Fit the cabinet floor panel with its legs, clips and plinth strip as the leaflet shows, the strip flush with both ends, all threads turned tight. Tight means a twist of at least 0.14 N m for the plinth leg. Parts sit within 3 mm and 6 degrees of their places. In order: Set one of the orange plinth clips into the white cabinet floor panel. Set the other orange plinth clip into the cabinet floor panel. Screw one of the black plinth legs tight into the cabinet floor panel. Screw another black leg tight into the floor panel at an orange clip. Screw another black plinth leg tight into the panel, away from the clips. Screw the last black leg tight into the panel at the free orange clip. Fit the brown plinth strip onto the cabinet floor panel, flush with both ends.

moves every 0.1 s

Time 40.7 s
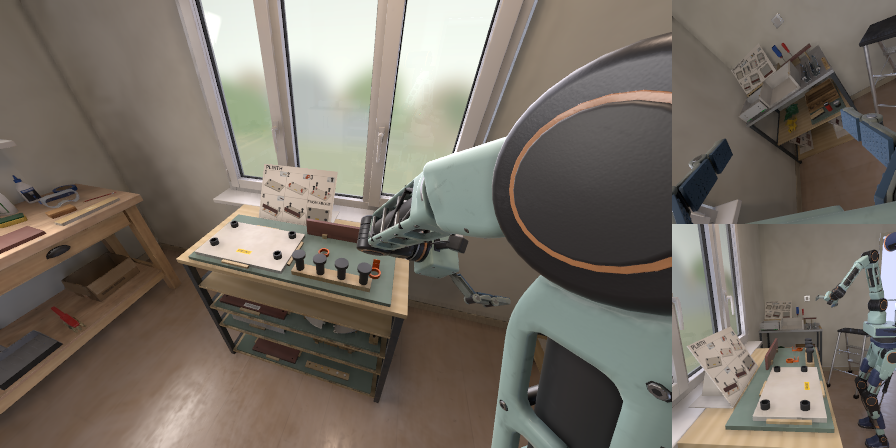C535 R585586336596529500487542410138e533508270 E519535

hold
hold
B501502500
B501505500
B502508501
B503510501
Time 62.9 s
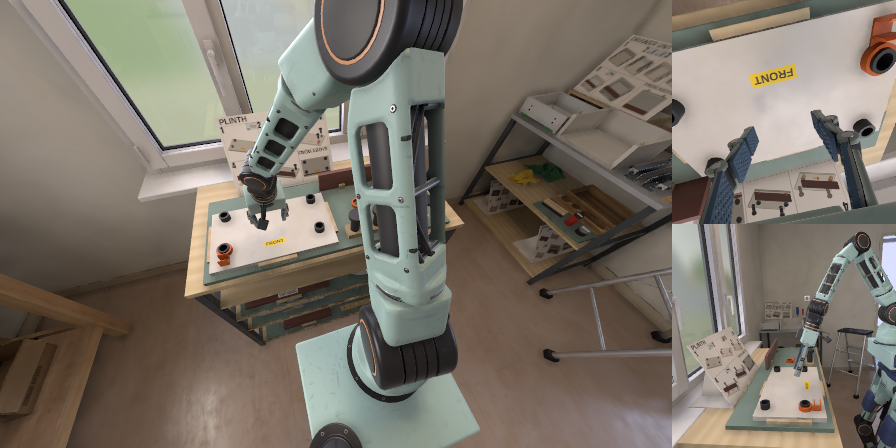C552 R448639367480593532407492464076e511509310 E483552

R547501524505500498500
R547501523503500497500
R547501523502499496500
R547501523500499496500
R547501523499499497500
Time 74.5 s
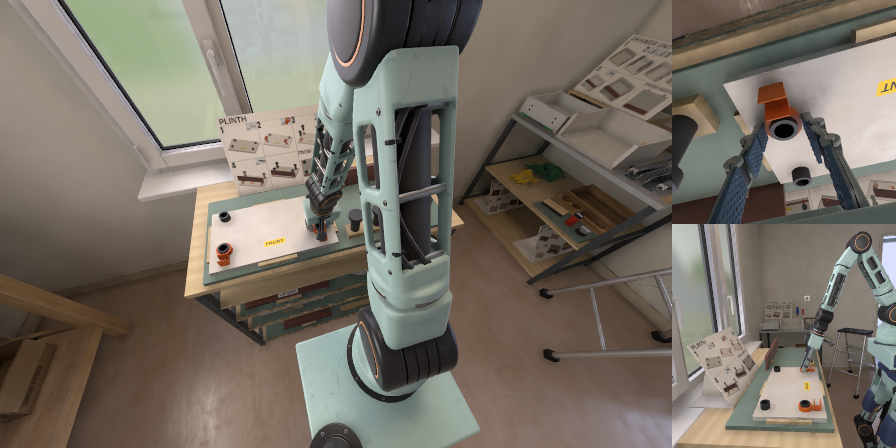C552 R485652369489593536405500470055e511509309 E483552

hold
hold
R500499500
R500494501e507497497
R500489500500500500506e515495495
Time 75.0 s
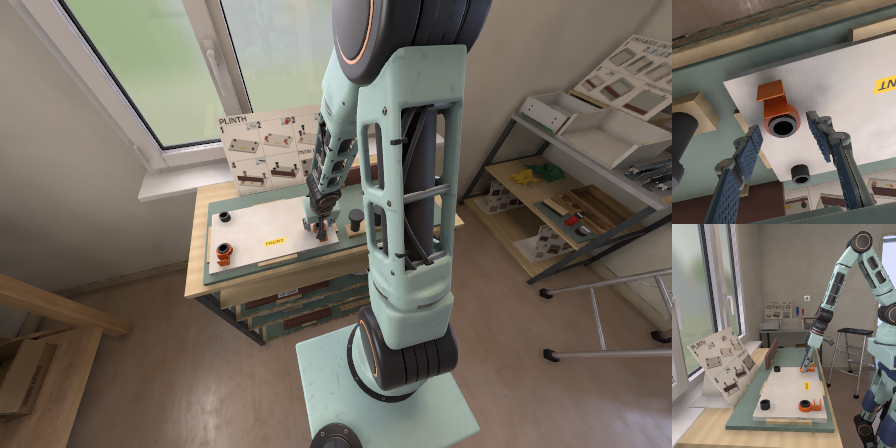C552 R485650370489593536405500470064e513508308 E483552

R501485500499499500500e522494494
R501482500498498499500e526495493
R501480500498497498500
R506478499496495497500
R513474500493492495500e529496489
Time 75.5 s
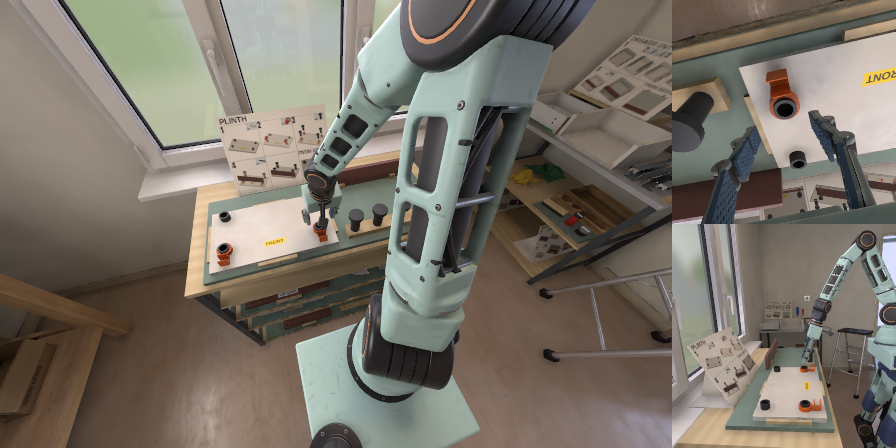C552 R487639370491595531407503464070e526505304 E483552

R520473500491490495500
R527476500490488495500
R536479501490487494500
R541483501491486495500
R542488501491487495500
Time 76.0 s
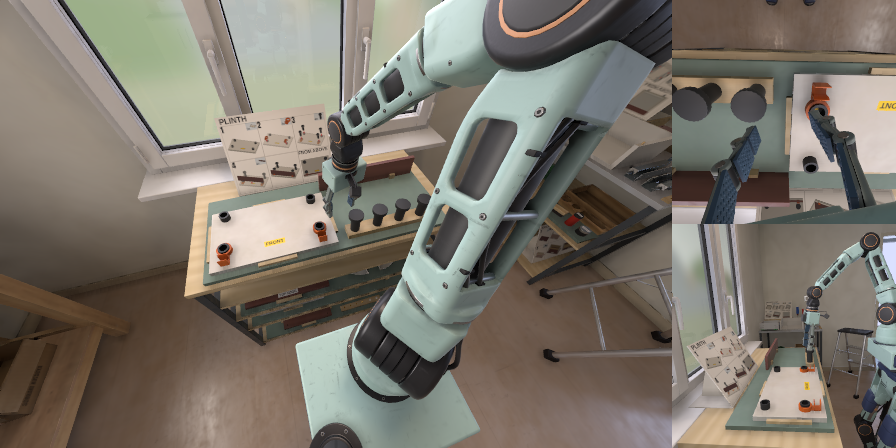C552 R505627370496599513418504443070e539504298 E483552

R538496501491489496500
R530502502492490496500
R518507501494493497500
R506508500496497498500
R501505500498499499500
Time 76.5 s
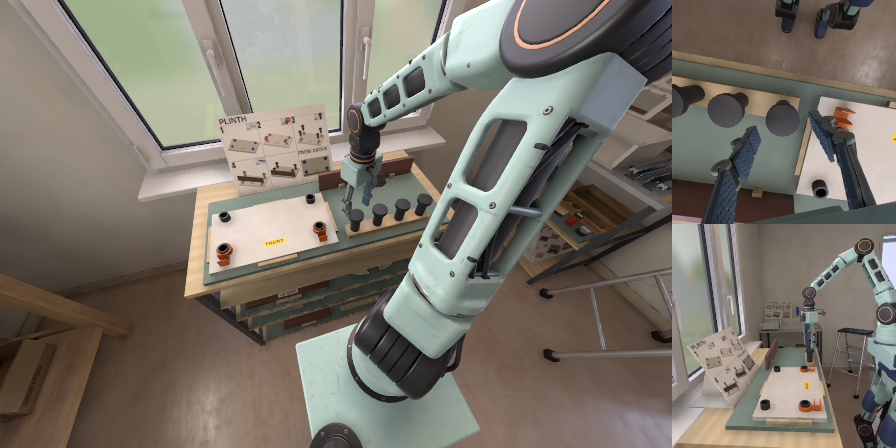C552 R516629370499600501426500433070e547508303 E483552

hold
hold
R500504500500500500496e504502502
R500509500e505504505
R501515501e504505509
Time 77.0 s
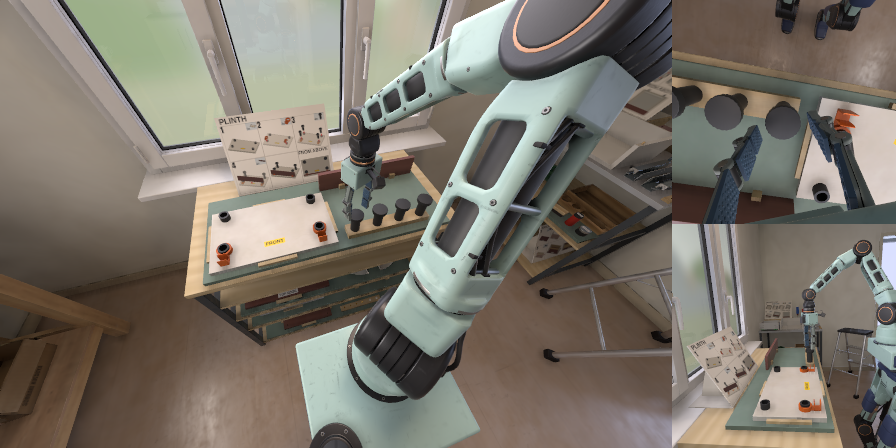C552 R516631370499600500426500433066e548510305 E483552

R500520501e503507512
R500518501e503506510
R500512500501501500500e502504506
R501505499e501501502
R500502499500500500500e500500501
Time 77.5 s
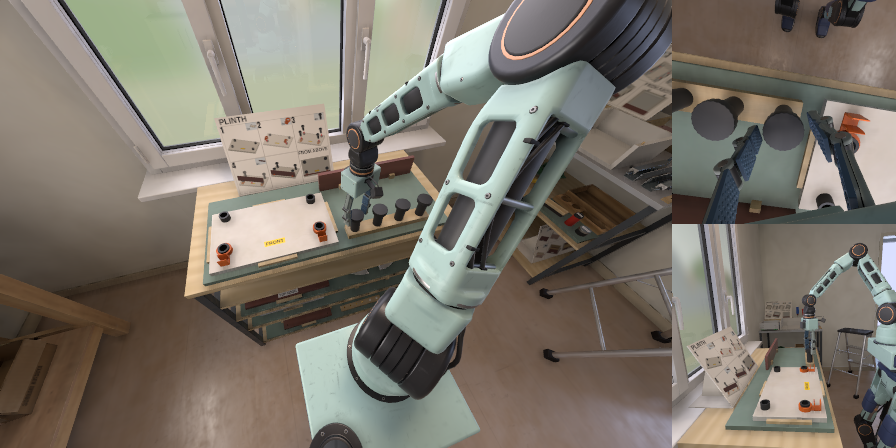C552 R516638370499600501426500433066e550513310 E483552

R500500501
R500500501500500500474
hold
hold
hold
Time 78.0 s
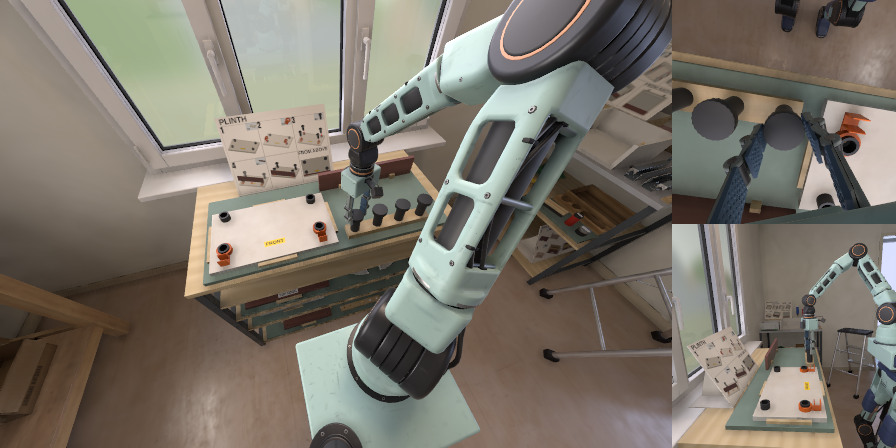C552 R516638370499600501426500433050e550513310 E483552

hold
hold
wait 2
R500496500500498500500
R500492500500495500500
R500485500500490500500
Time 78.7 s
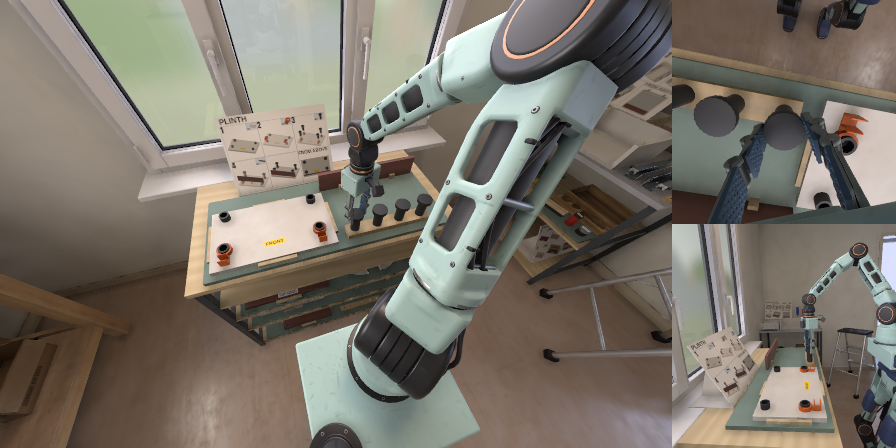C552 R516637370499600501428500430050e550512309 E483552

R498480500500487500500
R493478501500484500500
R486480501500482500500
R479485502500482500500
R475490502500482500500
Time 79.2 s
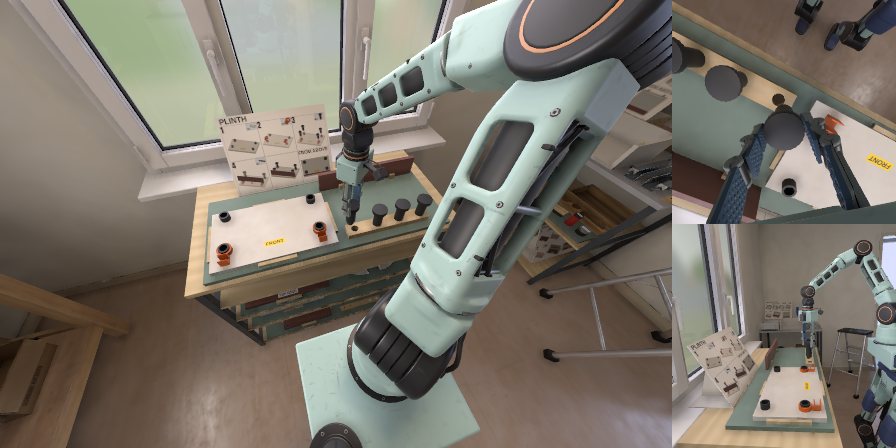C552 R510626371499600501452501412050e549510305 E483552

R473494503500482500500
R473496503500482500500
R473498503500482500500e499509516
R473498503500482500500
R472499503500482501500
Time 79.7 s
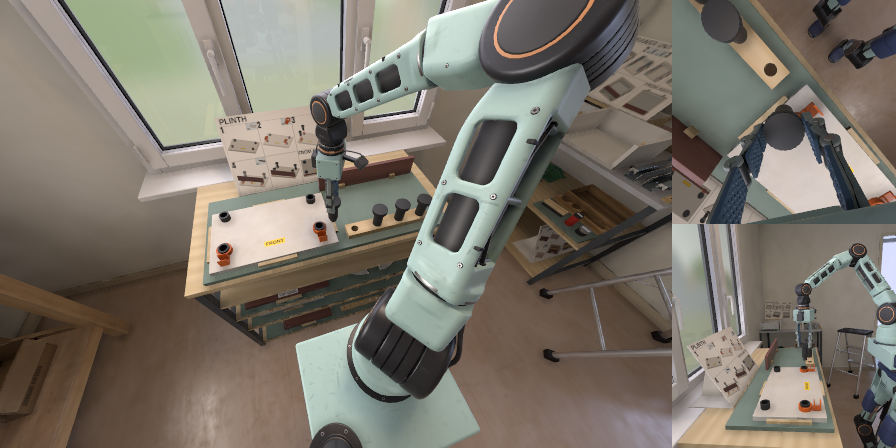C552 R495624372500600501486501401050e547514313 E483552

R472499502500482501500
R472498502500482500500
R472498503500481500500
R472499503500482500500
R473498503501482501500
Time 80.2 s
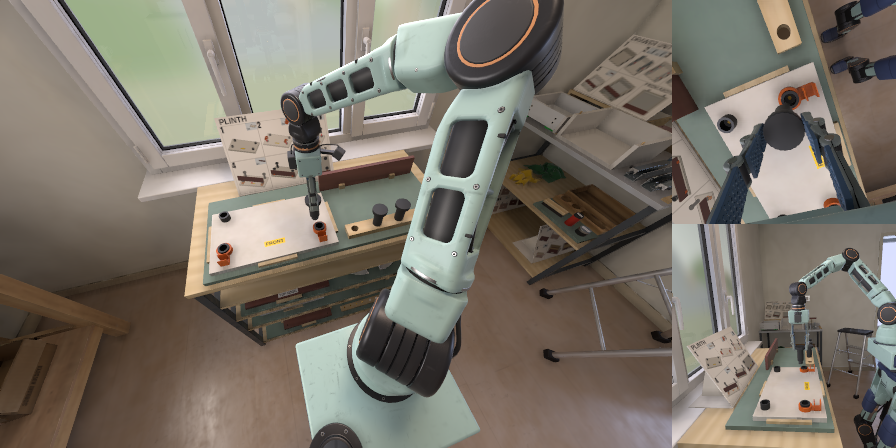C552 R480623374500600500521500402050e543519322 E483552

R473498503501482501500
R472498502500482500500
R472498503500482500500e488514518
R472499503500482500500
R472498503501482501500
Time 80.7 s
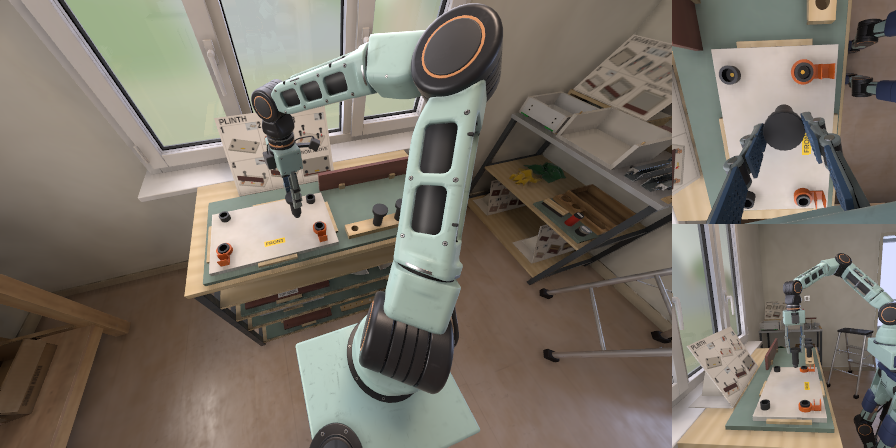C552 R464622375499600500553500415050e536525331 E483552

R472498502501482501500
R473498502500482500500
R473499503500482500500
R472499503500482500500
R472498502500482500500
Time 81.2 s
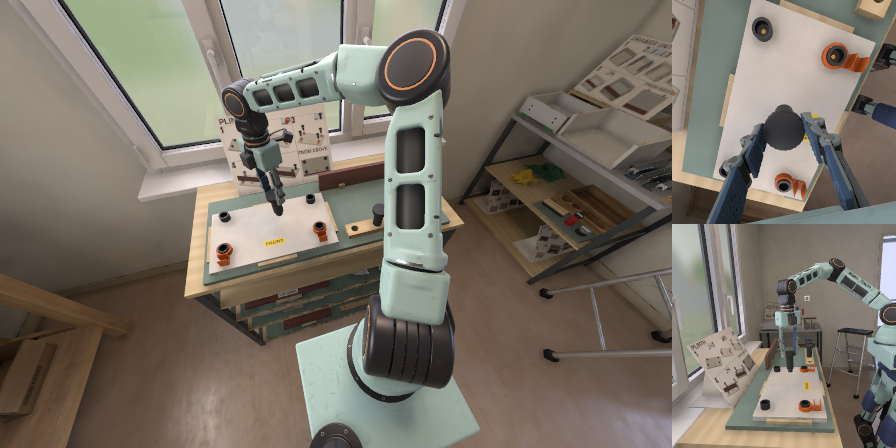C552 R449621376499600500579501438050e526532338 E483552

R472498502501482501500
R472498503501482501500
R472498503500482500500e479516510
R472498503500482500500
R472499502501482500500
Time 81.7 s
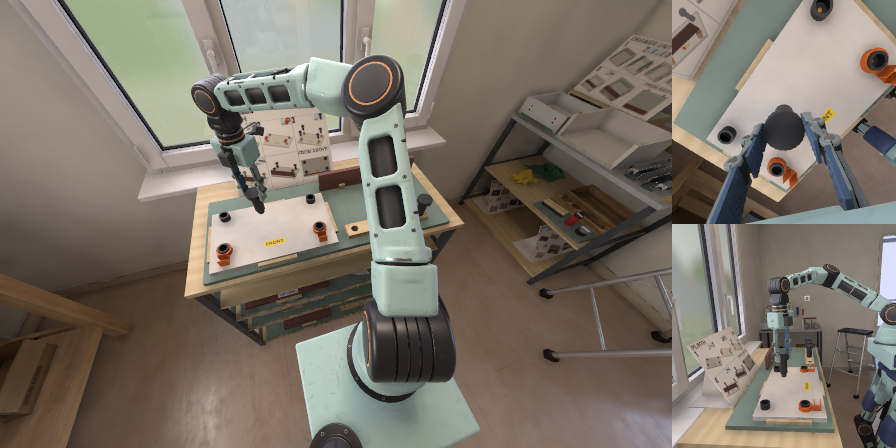C552 R434621378499600500595501469050e514540343 E483552

R473498502501482501500
R473498503500482501500
R473498503500482500500
R472499502501482500500
R471498502501482500500
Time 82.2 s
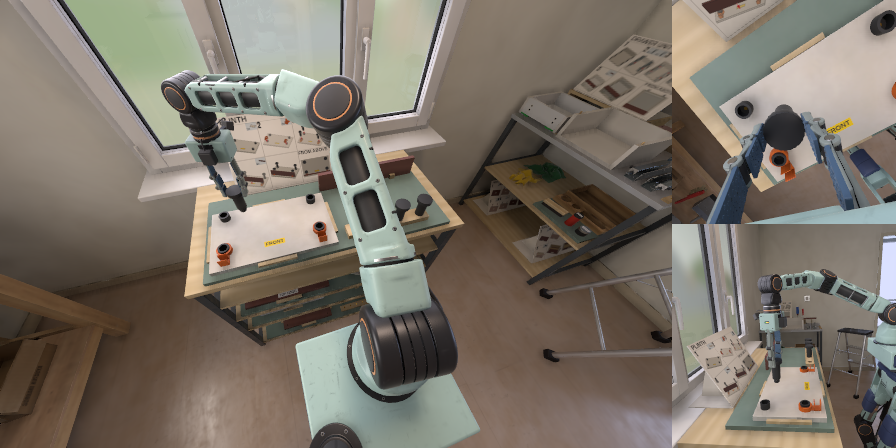C552 R418620379499600500600501504050e500547344 E483552

R472499503501482501500
R472501503500482501500
R476505502500483500500
R481509501501486500500
R488509501501489501500
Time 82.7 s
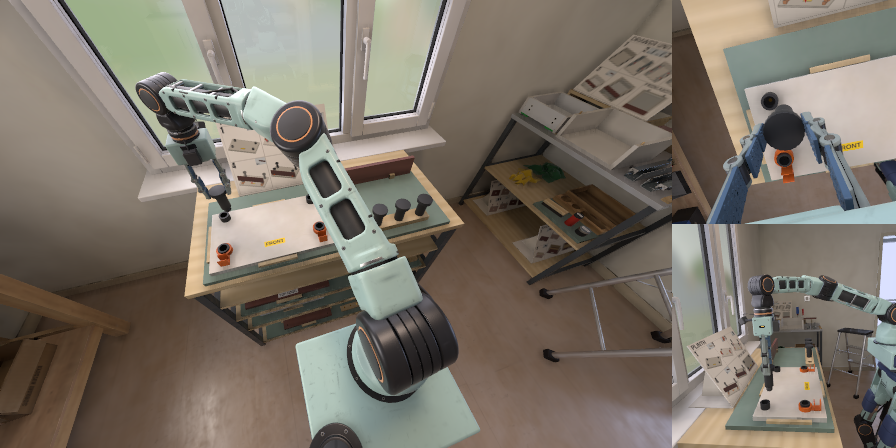C552 R405622380499600500593501536050e484555342 E483552

R496507501501493501500
R499504501
R500501500
hold
hold
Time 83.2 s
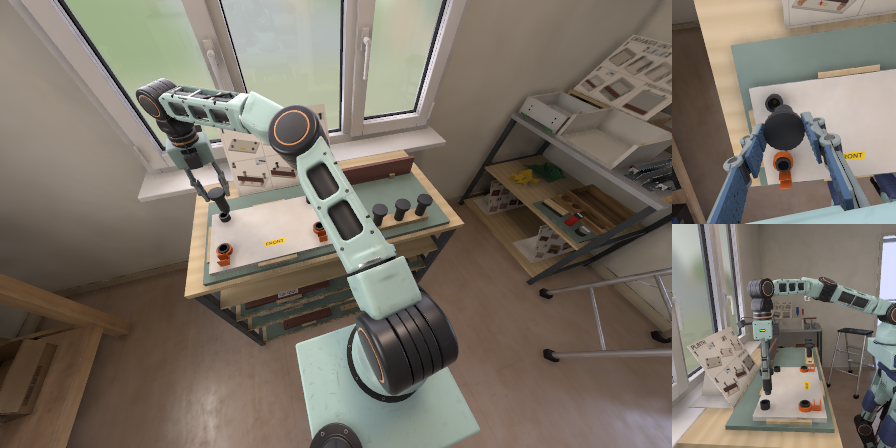C552 R404624381498600501591501541050e484556342 E483552

R495501501
R489504503
R487508503500500499500
R488509502
R493509501
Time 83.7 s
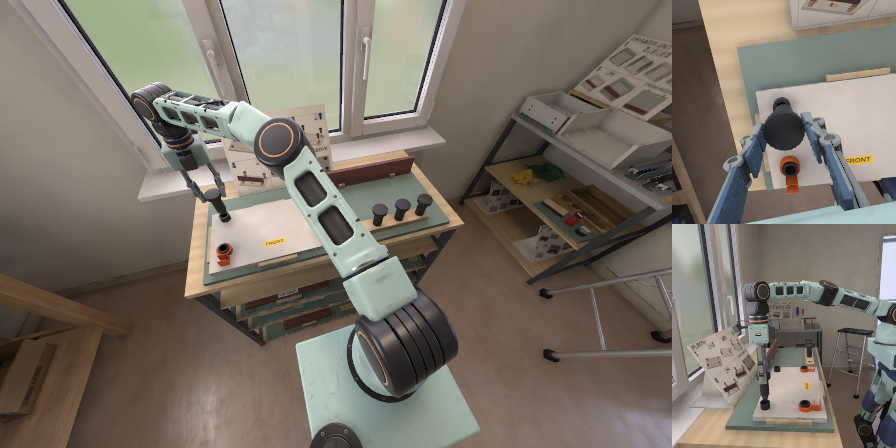C552 R399627382499600500591501541050e476561339 E483552

R498509501
R501509501
R500509500
hold
R500502500
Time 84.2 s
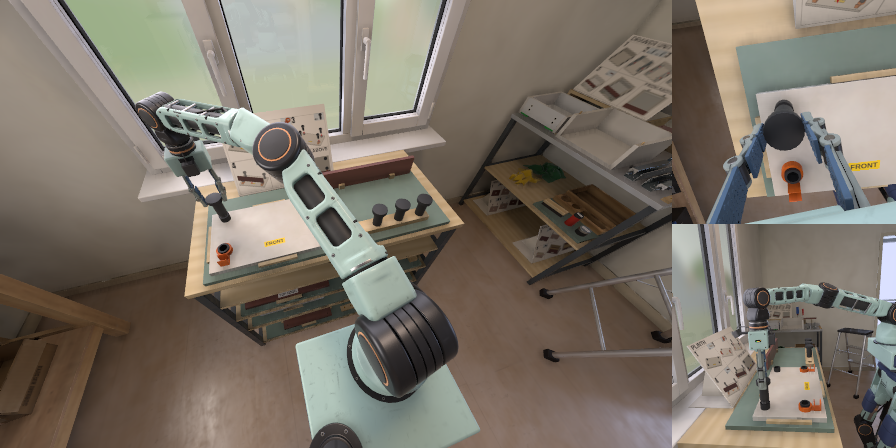C552 R398631382499600500591500541050e476563340 E483552

Re501503502
hold
hold
R500501501500524500500
R500501501500547500500
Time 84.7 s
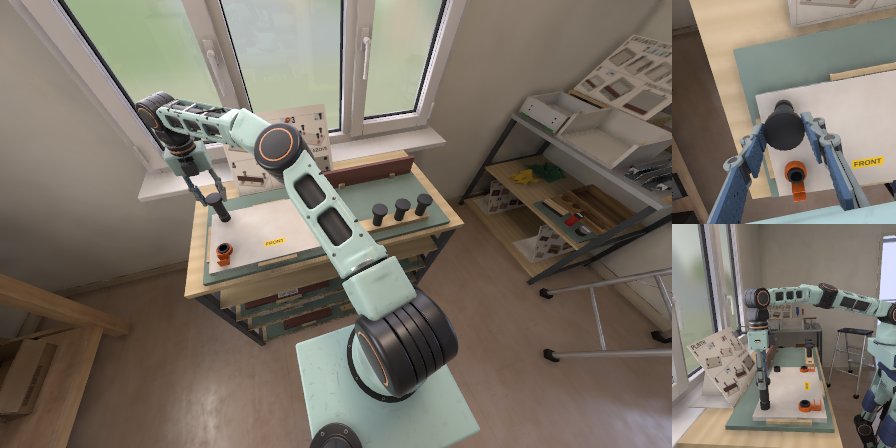C552 R398631382499600500596501527050e476563340 E483552

R500501500500554500500
R500501500500554501500e501497501
R500501501500555501500
R500501501500555501500
R500501501500555501500
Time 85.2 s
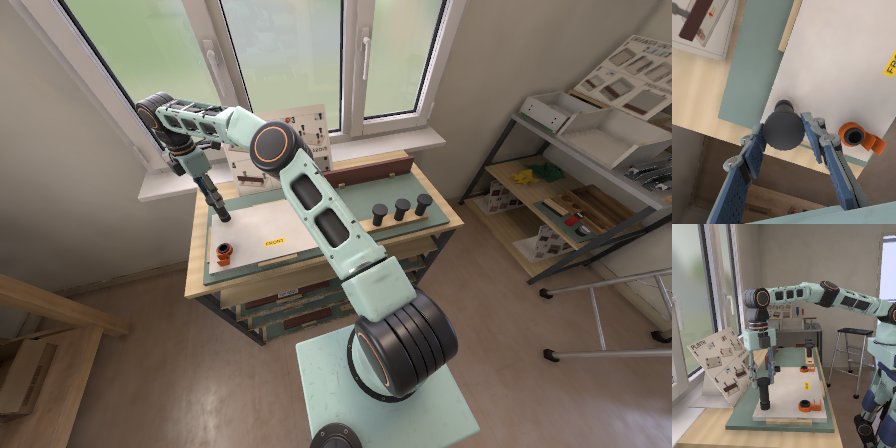C552 R398631382500600500572500431050e475561339 E483552

R500501501500555501500e501497500
R500501501500555500500
R500501501500555500500
R500501501500555500500
R500501501500555500500e501497498
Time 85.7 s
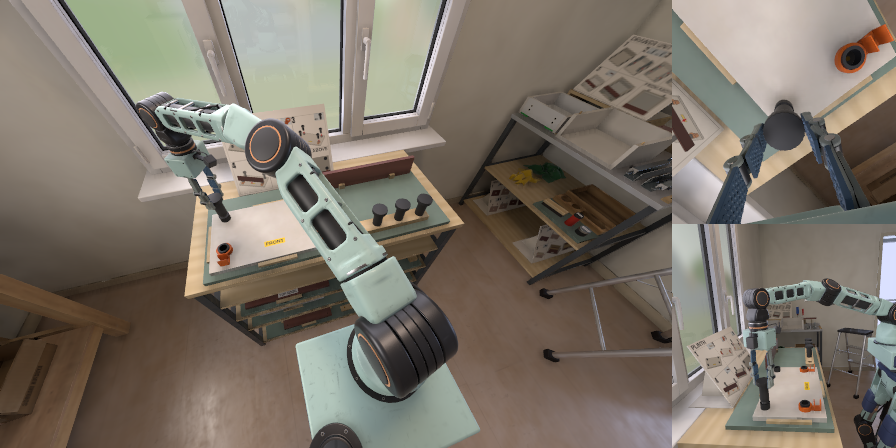C552 R398631382499600500477500403050e474559338 E483552

R500501501500556500500
R501501501500554500500
R501501501500555500500
R501501501500555500500e500496498
R501501501500555500500
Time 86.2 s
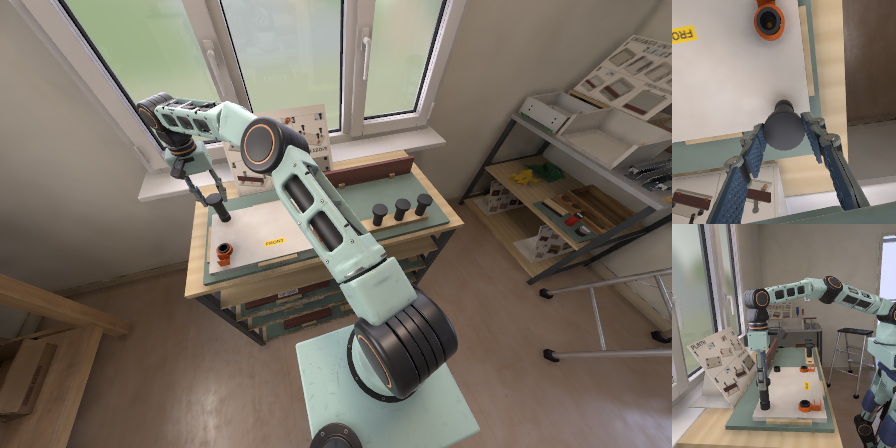C552 R398631382499600500404499471050e474557336 E483552

R501501501500555500500
R501501501500555500500
R501501501500555500500e499497498
R501501501501555500500
R501501501500555500500
